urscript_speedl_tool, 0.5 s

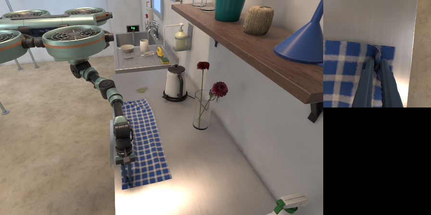R -156 767 469, 3 95 -31, -97 -4 -22, 10. Camera 784, 0 61 79, 100 1 0

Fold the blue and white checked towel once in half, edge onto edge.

speedl(in_tool([0.000, -0.007, 0.000, 0.00, 0.00, 0.00]), a=5)
rq_move(255)
